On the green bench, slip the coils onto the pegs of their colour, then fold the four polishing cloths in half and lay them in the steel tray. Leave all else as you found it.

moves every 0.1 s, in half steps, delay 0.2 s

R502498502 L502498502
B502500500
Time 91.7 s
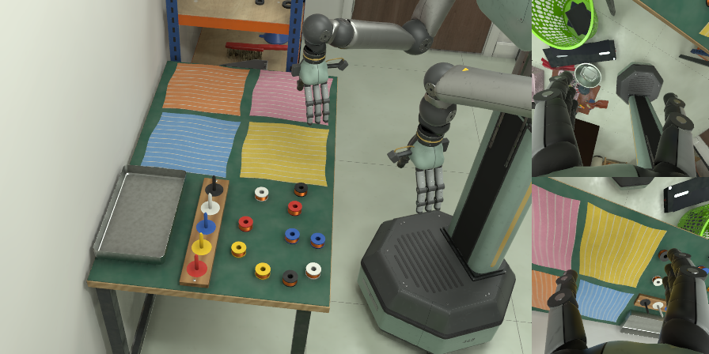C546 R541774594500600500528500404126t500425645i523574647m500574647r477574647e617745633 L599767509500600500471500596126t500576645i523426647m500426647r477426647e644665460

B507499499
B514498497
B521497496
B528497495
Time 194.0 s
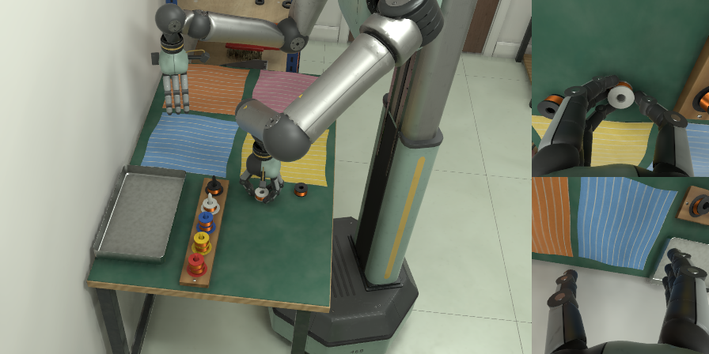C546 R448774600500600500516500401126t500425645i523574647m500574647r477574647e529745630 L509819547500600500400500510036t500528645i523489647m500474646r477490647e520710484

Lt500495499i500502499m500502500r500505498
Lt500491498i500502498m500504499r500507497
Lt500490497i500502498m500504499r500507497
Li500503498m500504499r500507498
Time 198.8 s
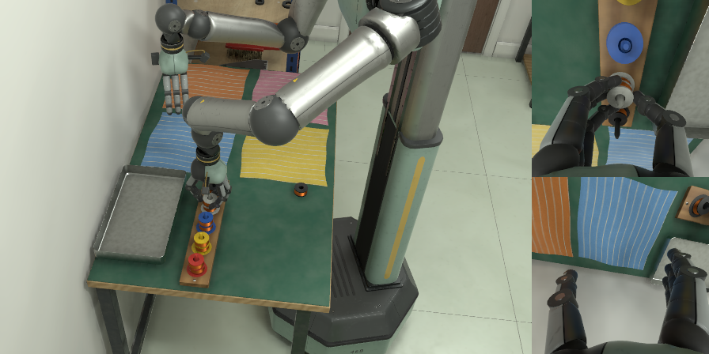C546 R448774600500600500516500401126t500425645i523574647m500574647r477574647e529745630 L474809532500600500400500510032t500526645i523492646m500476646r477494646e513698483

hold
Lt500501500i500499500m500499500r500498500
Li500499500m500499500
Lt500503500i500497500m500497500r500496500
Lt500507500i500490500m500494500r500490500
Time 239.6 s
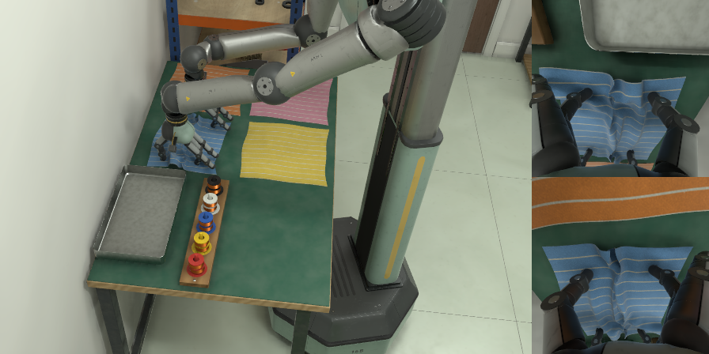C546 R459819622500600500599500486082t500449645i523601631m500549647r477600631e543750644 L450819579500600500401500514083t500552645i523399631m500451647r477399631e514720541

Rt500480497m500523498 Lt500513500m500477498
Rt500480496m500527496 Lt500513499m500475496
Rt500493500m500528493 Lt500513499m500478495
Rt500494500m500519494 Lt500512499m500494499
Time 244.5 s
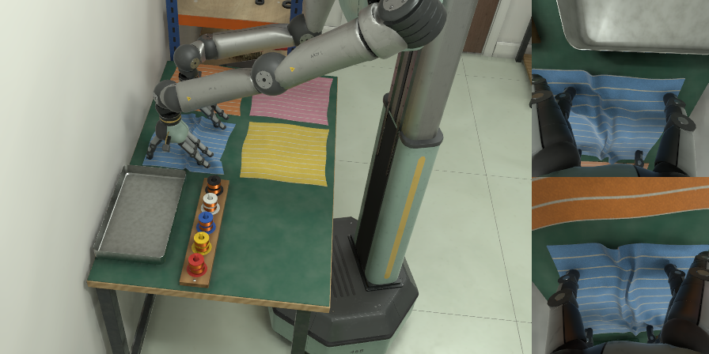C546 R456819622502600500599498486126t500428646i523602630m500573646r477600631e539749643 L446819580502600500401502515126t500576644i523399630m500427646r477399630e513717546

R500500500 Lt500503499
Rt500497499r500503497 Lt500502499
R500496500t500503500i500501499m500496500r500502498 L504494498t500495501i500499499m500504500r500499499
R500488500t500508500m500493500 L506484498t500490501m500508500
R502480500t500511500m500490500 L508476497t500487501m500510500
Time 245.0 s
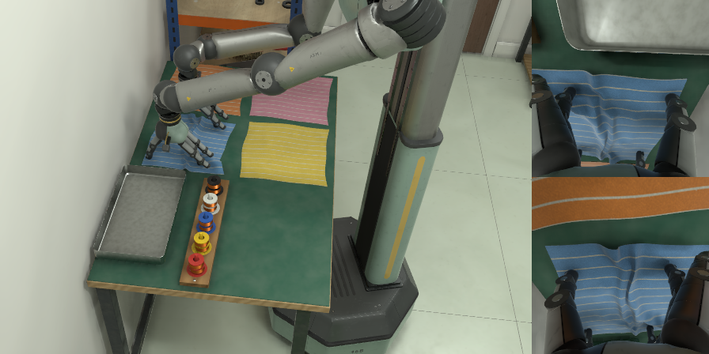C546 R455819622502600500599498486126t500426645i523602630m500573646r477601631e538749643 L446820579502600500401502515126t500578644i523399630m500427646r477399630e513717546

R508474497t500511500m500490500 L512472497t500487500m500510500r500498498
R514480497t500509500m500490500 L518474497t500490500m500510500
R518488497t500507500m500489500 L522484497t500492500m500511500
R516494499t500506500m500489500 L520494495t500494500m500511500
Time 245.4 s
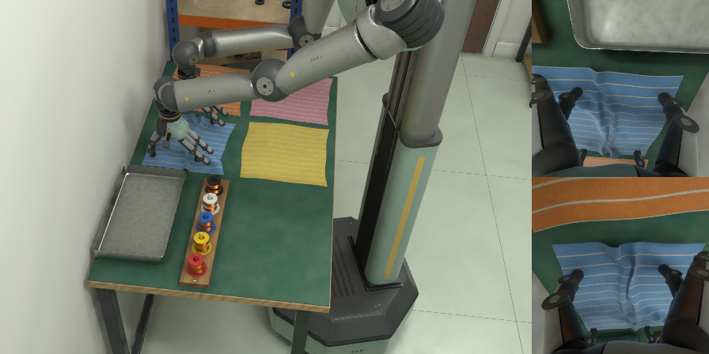C546 R456815622503600500599497486106t500438645i523601631m500561647r477600632e540749640 L447815579502600500401502514106t500563645i523399631m500439647r477400631e516722542

R514498499t500506500m500489500 L516498497t500494500m500512500
R510500499t500506500m500489500 L512498499t500493500m500512500
R506500498t500507499m500488500 Lt500492500m500512500
Rt500508499m500490500 L504498498t500491500m500505500
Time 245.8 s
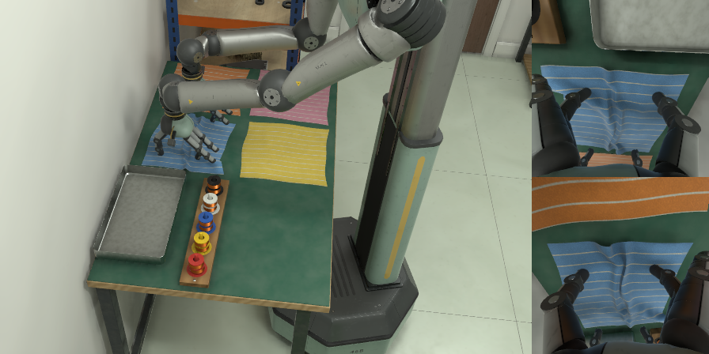C546 R459814622503600500599497486086t500444646i523601631m500548647r477600632e543750639 L451814579503600500401503514085t500556645i523399631m500453647r477400631e518725540

Rt500509500m500495500 Lt500491500m500505500
Rt500509500m500497500 Lt500491500m500504500
Rt500509500m500498500 Lt500491500
Rt500504500m500499500 Lt500496500m500501500
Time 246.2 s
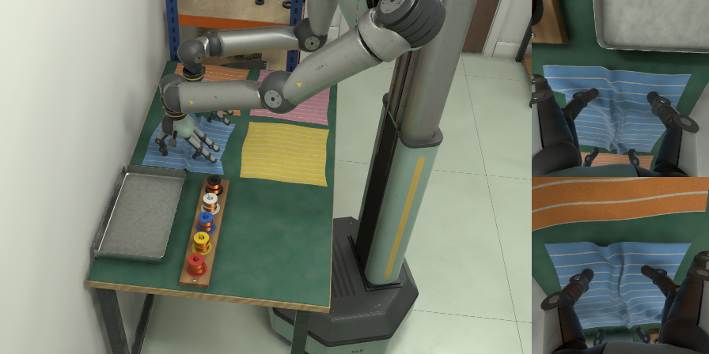C546 R459814622503600500599497486068t500453645i523601631m500538647r477600632e543750639 L451814579503600500401503514068t500547645i523399631m500461647r477400631e518725539

Rt500504499i500501499m500488498r500502498 Lt500495499i500499499m500512498r500499499
Rt500501500i500502498m500499500r500503497 Lt500499500i500498498m500501500r500498498
Rt500504500 Lt500497500
Lt500497500i500497497m500495501r500496496
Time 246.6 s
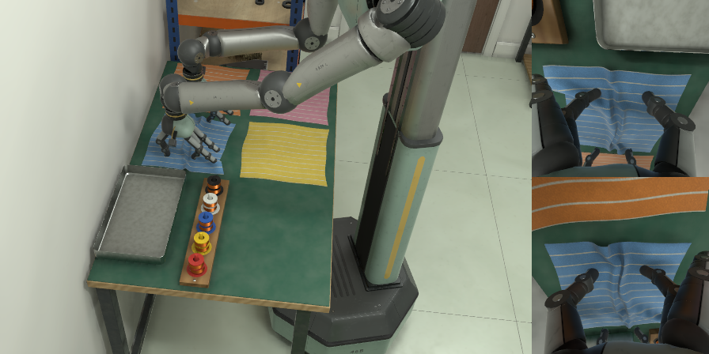C546 R459814622503600500599497486055t500459645i523601631m500532646r477599632e543750639 L451814579503600500401503514055t500541645i523400631m500468646r477400632e518725539

Ri500503497r500503498
hold
Rm500501500r500503497 Li500496497
hold
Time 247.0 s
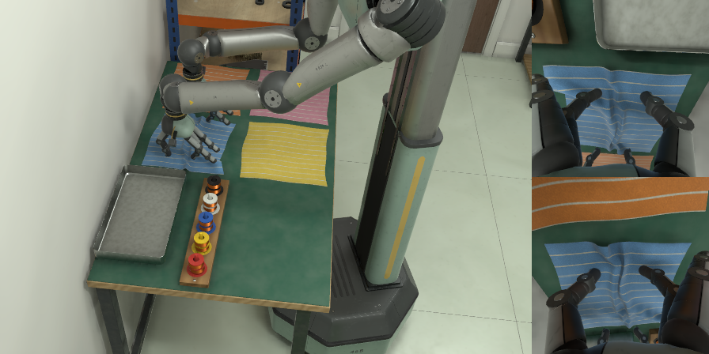C546 R459814622503600500599497486056t500462645i523601631m500535647r477600631e543750639 L451814579503600500401503514056t500538645i523400632m500465647r477400632e518725539

Li500498498
hold
hold
hold
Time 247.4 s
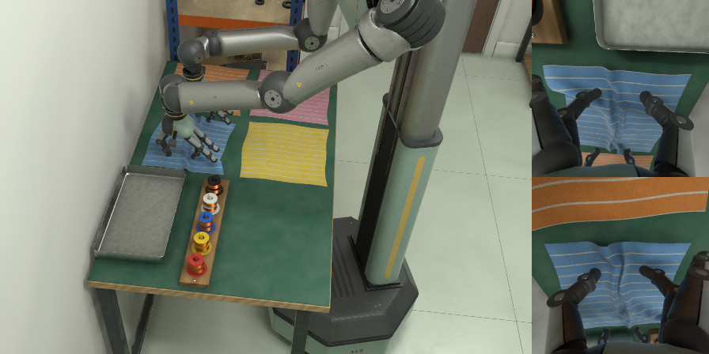C546 R459814622503600500599497486056t500462645i523601631m500536647r477603629e543750639 L451814579503600500401503514055t500538645i523397629m500465647r477400632e518725539

hold
L502498500
hold
L502498500
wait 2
R504504500500502502500 L502504500
R504510500 L502510500
R502512500 L504512498
R502512500 L504514498500502502500
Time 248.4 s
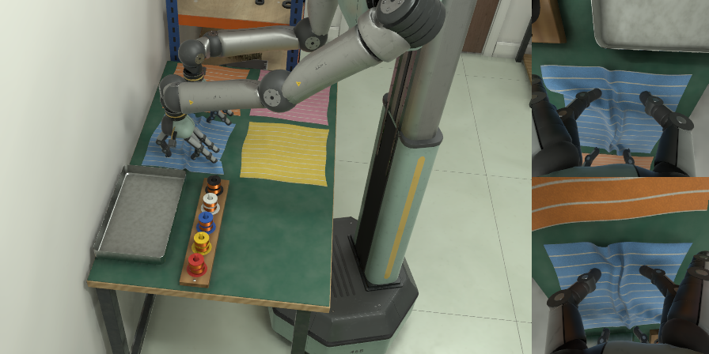C546 R460816622502600500599498485056t500462645i523601631m500536647r477603629e543750641 L451815579503600500401503514055t500538645i523397629m500465647r477400632e518724540

R504512498 L502514498
R504514498500500502500 L504514498
R502512500 L502512500
R502510500 L504510500
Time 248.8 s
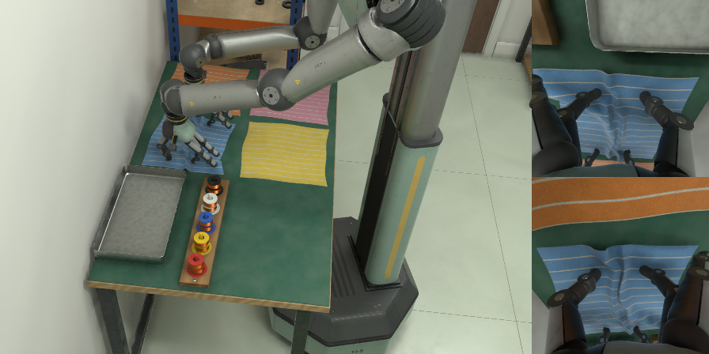C546 R460819622502600500599498485056t500462645i523601631m500536647r477603629e543750643 L451819579502600500401502515056t500538645i523397629m500465647r477400632e517724541

R504510500
hold
Lm500499500
hold
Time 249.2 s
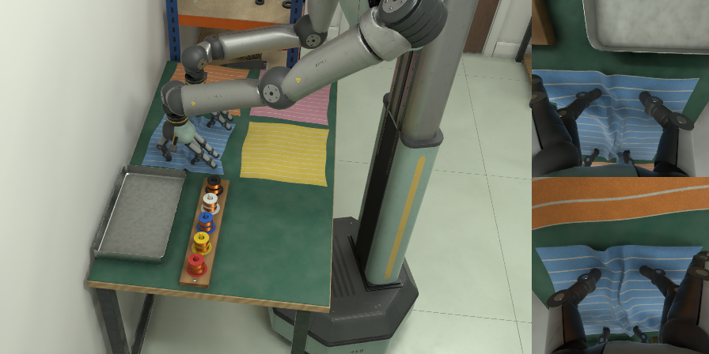C546 R459819622500600500599500485056t500462645i523601631m500536646r477603629e543750644 L450819579501600500401501515055t500537644i523397629m500464646r477400632e517723541

Rt500502500i500502498m500498500 Lt500499500m500501500r500497498
Rt500505500m500495500 Lt500495500m500505500
Rt500508500m500491500 Lt500492500m500509500
Rt500512500m500488500 Lt500489500m500512500
Rt500504500m500493500 Lt500496500m500506499
Rt500514497i500500499m500476494r500495504 Lt500484497i500505504m500522495r500504504
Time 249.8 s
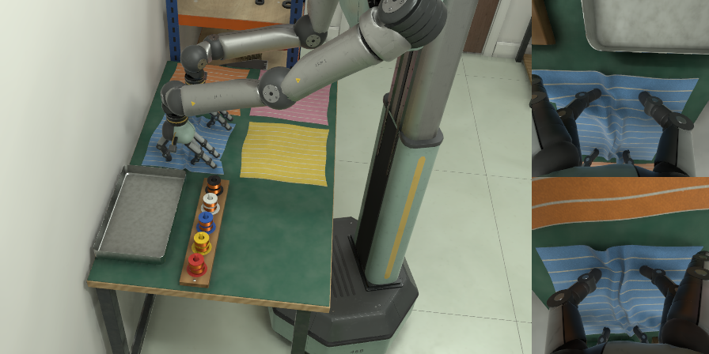C546 R459819622501600500599499485053t500464645i523600632m500535646r477603629e543750643 L450819579501600500401501515053t500536645i523397629m500465647r477398630e517723541

Rt500524493i500497502m500461487r500494505 Lt500474493i500506505m500534487r500506505
Rt500528491i500495504m500461484r500494505 Lt500470490i500506505m500535484r500506505
Rt500527491i500495504m500474489r500494505 Lt500472490i500506505m500525488r500506505
Rt500520493i500497502m500486495r500494505 Lt500479493i500506505m500513496r500506505
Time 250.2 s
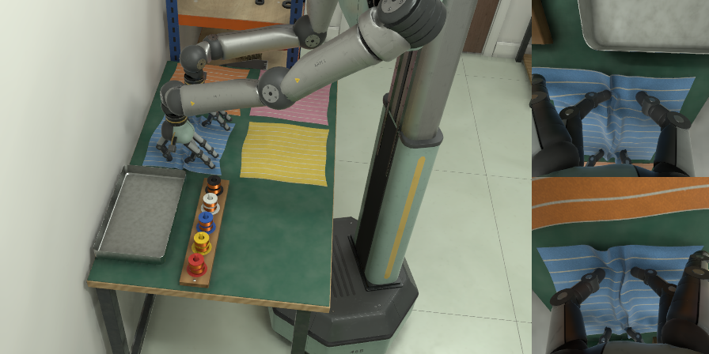C546 R459820622500600500599500485014t500476642i523595636m500508639r477598633e543750644 L450820579501600500401501515014t500524643i523402633m500492639r477402633e517724541

Rt500513497i500497502m500494500r500493505 Lt500487497i500507505m500505501r500507505
Rt500508499m500500503r500493504 L508502497t500491499i500507504m500500504r500506504
Rt500505500i500496502m500504504r500493504 Lt500493499i500505503m500497504
Rt500504500m500506505r500493504 Lt500494500i500506504m500494505r500504503
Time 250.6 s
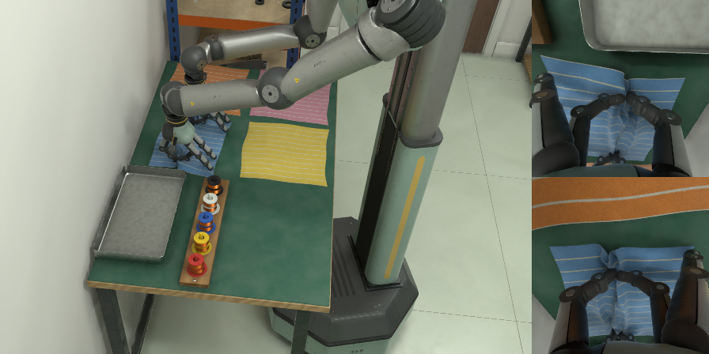C546 R459820622501600500599499485000t500486642i523590639m500501638r477591638e543750644 L450820579501600500401501515000t500516642i523409639m500499637r477409639e517723541

Rt500502501i500497502m500507505r500493504 Lt500496500i500507504m500494504r500504503
Rt500501501i500497501m500507505 Lt500498500i500503502m500494503r500502501
Rt500500501i500499500m500505503r500501499 Lt500499500i500498498m500496502r500495497
Ri500503498m500504502r500506497 Lt500499501m500496502r500492495
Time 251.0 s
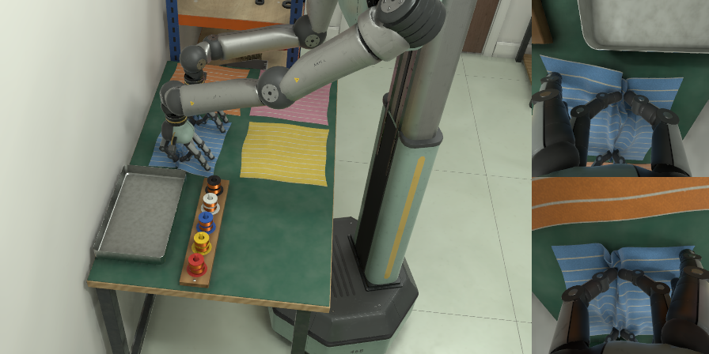C546 R459819622501600500599499485002t500487643i523586641m500507643r477583643e543750644 L450820579501600500401501515003t500514643i523417643m500493643r477413641e517723541

Rt500499501i500506496r500509495 Lt500500501i500494496m500497502r500490493
Ri500508495m500503501r500509495 Li500493495m500497501r500492494
Ri500507495r500508495 Li500492495r500494495
Rt500499501i500507496m500503501r500506495 Li500493495m500498501r500497497
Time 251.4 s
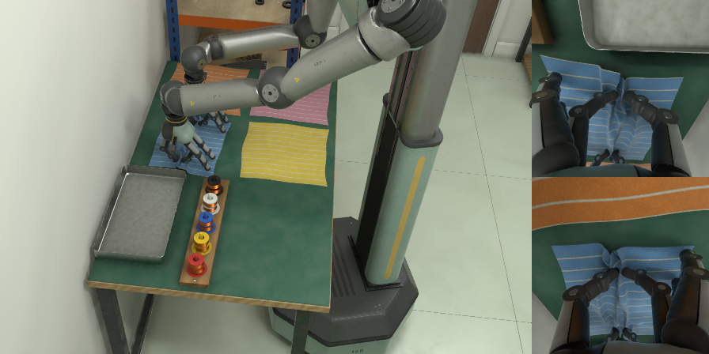C546 R459819622500600500599499485005t500487643i523589640m500509645r477589640e543750644 L450819579501600500401501515008t500515644i523412640m500489645r477407637e517723541

Ri500505496r500505496 Lt500500501i500494496
Rt500502500m500498499r500504496 L510506497t500497500m500504499
R506502498t500506499i500498502m500492497r500503497 L510504497t500493498i500502501m500510496r500503502
Rt500510497i500494504m500486494r500500499 L510502497t500488496i500507505m500516493r500506504
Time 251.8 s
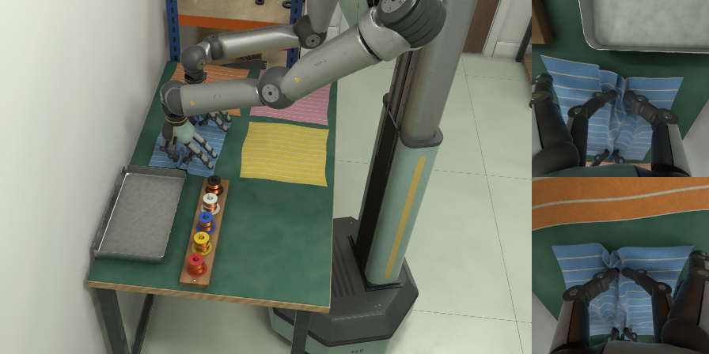C546 R459819622500600500599499485006t500486643i523596635m500510645r477594636e543750644 L450819579501600500401501515009t500515644i523405635m500488646r477403634e517723541

Rr500498502 Lr500507505
R506500500t500510497i500493504m500488495r500498501 Lt500489496i500507504m500511495r500507504
Ri500493504r500499501 L508502497i500507504r500507504
Rt500510496i500493504r500498501 Li500507504r500507504
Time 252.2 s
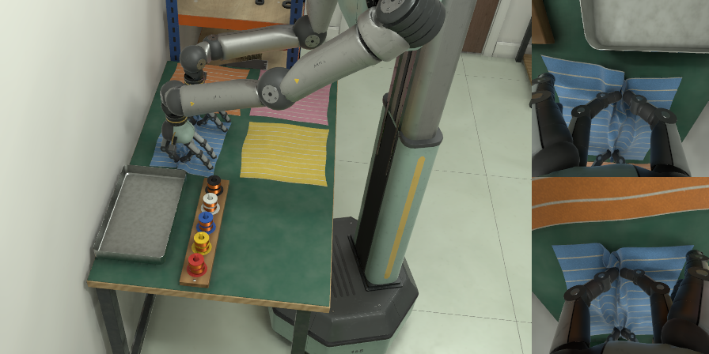C546 R459819622501600500599499485001t500488643i523590638m500506644r477591638e543750643 L450819579501600500401501515000t500512644i523409638m500495643r477409638e517724541

Rt500511496i500493504m500487494r500495503 Lt500489496i500506503
Ri500493503r500496502 Li500506503r500505503
Ri500494503r500496502 Li500506503r500505503
Rr500496502 Lr500505503
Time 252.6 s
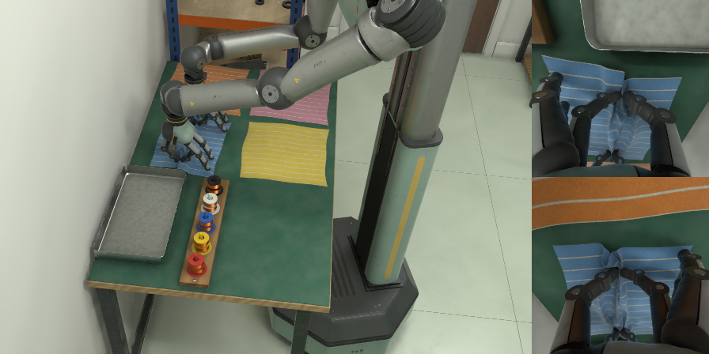C546 R459819622501600500599499485000t500489644i523583643m500507644r477588641e543750643 L450819579501600500401501515000t500512644i523417642m500495643r477416642e517724541

Rr500495502 Lr500504502
Rr500495502
Rr500495502
R504498500 L508498497
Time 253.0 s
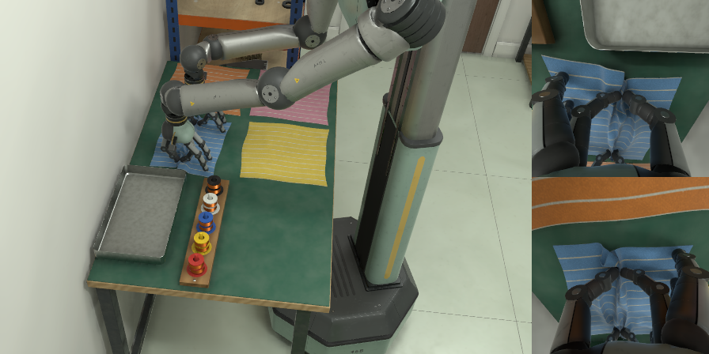C546 R459819622501600500599499485000t500489644i523578645m500507644r477582643e543750643 L450819579501600500401501515000t500512644i523422645m500494643r477422645e517724541

R504490500 L508490497
R504484498m500486493 L506484498t500489495
R504480498r500499501 L504480498m500512494
R502480500t500511495 L502480498
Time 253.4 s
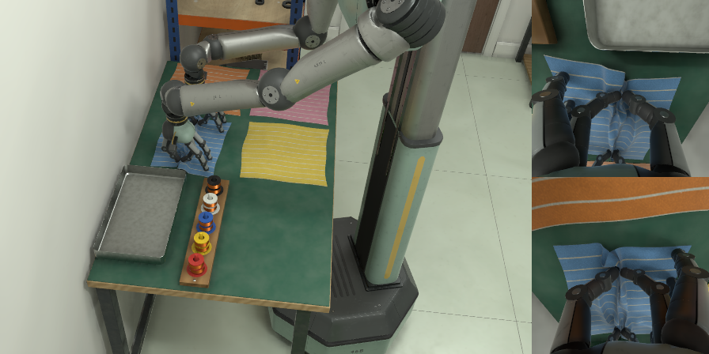C546 R459818622501600500599499485000t500489644i523578645m500507644r477579644e544750642 L451818579502600500401502515000t500511644i523422645m500494644r477422645e518724540

R502480500 L502480498
R502480498 L502480498
R500480498 L504480498
R502480500 L504480498
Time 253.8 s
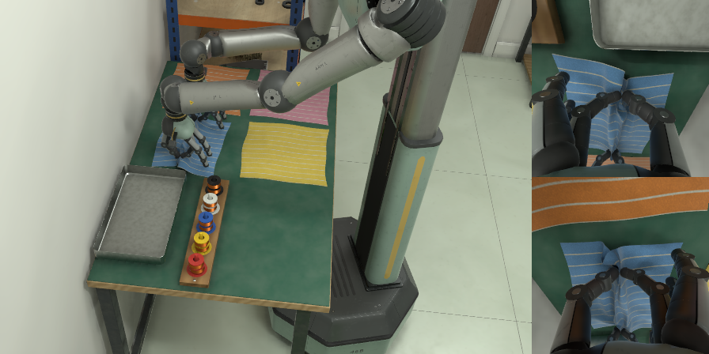C546 R460814622501600500599499485000t500489644i523578645m500507644r477578645e544750640 L451814579502600500401502515000t500511644i523422645m500494644r477422645e518725539

R502480498 L502480498
R502480498 L502478500
R502480500 L504478500
R502480500 L504480500
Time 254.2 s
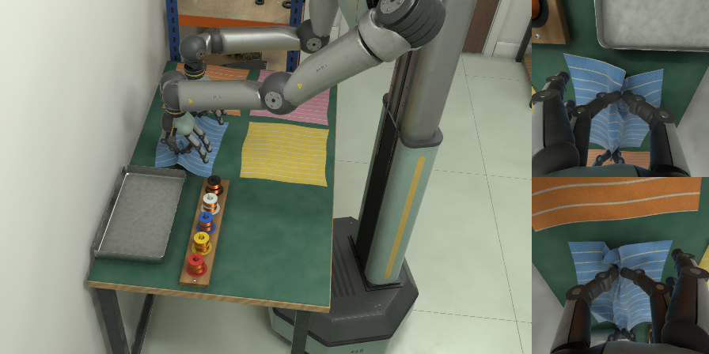C546 R460810622501600500599499485000t500489644i523578645m500507644r477578645e545750637 L451810579502600500401502515000t500511644i523422645m500494644r477422645e519725539

R502482500 L502482498
R502488500 L502488498
L502494498
R502498498
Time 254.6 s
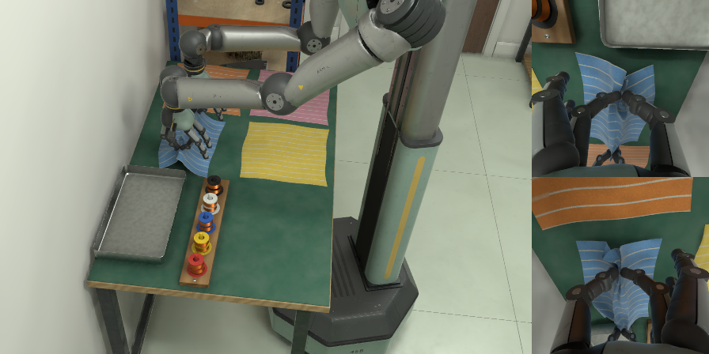C546 R460806622501600500599499485000t500489644i523578645m500507644r477578645e545750635 L451806579502600500401502515000t500511644i523422645m500494644r477422645e519726539

hold
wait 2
Le492492499
L504498500e482482495
Le472470494
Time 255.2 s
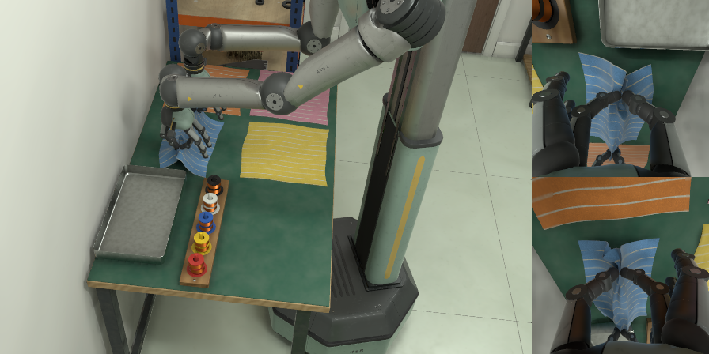C546 R460806622501600500599498485000t500489644i523578645m500507644r477578645e545750635 L451806579502600500401502515000t500511644i523422645m500494644r477422645e518725539

L502498500e468464494
Le470464496
L504498500e472464500
Le474464502
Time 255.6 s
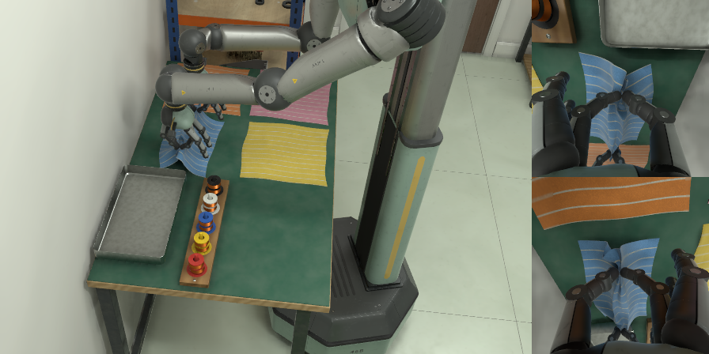C546 R460806622501600500599498485000t500489644i523578645m500507644r477578645e545750635 L451806579502600500401502515000t500511644i523422645m500494644r477422645e513719537

Le476466504
Le480468505
Le483470509
Le483468509
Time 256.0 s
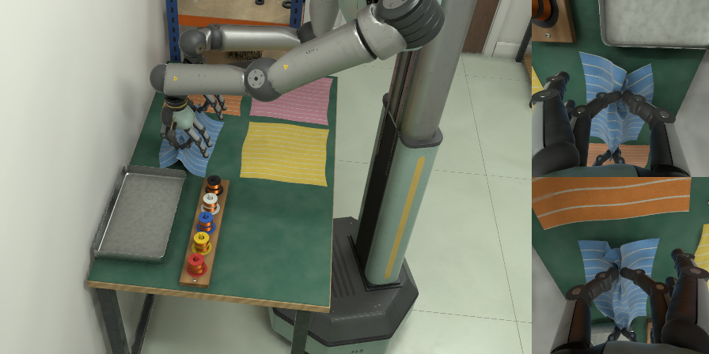C546 R460806622501600500599499485000t500489644i523578645m500507644r477578645e545750635 L451806579502600500401502515000t500511644i523422645m500494644r477422645e508713538

R502498500 L504498500e484472507
Le486474507
Le491476511
Le487468513
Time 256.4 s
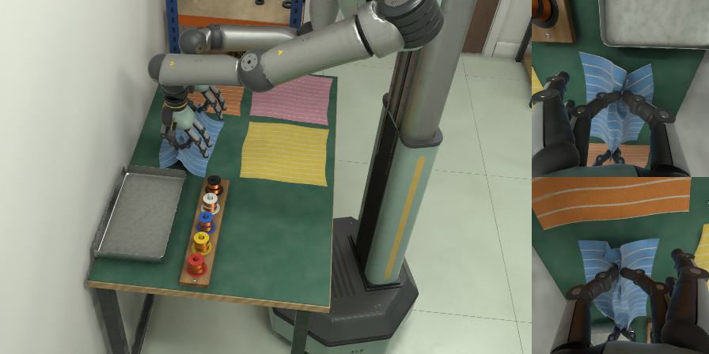C546 R460806622502600500599498485000t500489644i523578645m500507644r477578645e545750635 L451806579502600500401502515000t500511644i523422645m500494644r477422645e505708538

L504496498e487472509
Le488476507
Le491476509
L504498500e493476508
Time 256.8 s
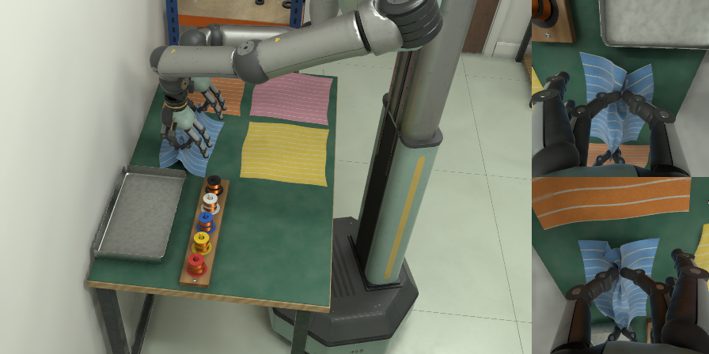C546 R460806622501600500599498485000t500489644i523578645m500507644r477578645e545750635 L451806579502600500401502515000t500511644i523422645m500494644r477422645e502702539

Le493478508
L504498498e491478509
L504498498e491476509
R502492498 L504492498e492476505
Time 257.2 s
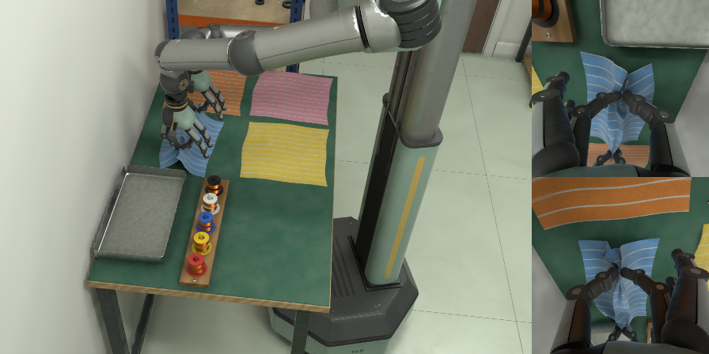C546 R460806622501600500599498485000t500489644i523578645m500507644r477578645e545750635 L451806579502600500401502515000t500511644i523422645m500494644r477422645e500697540

R502482498 L504482498
R502474500 L504474498
R502468500 L504468498
R502466500 L504464496
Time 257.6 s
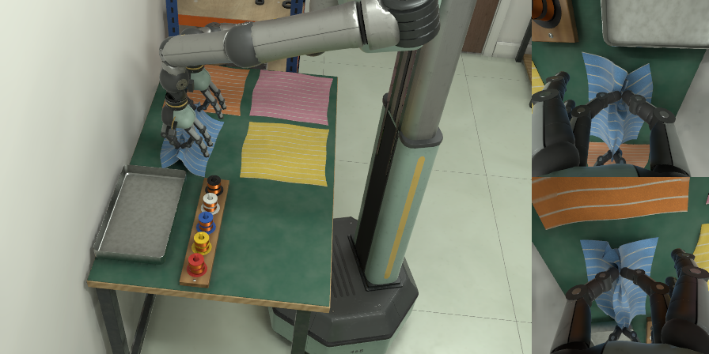C546 R460804622501600500599499485000t500489644i523578645m500507644r477578645e545749633 L451804579502600500401502515000t500511644i523422645m500494644r477422645e498692538

R502466498 L502464496
R502466500 L502464498
R502466500e497500492 L502464498
R502466500 L504466498
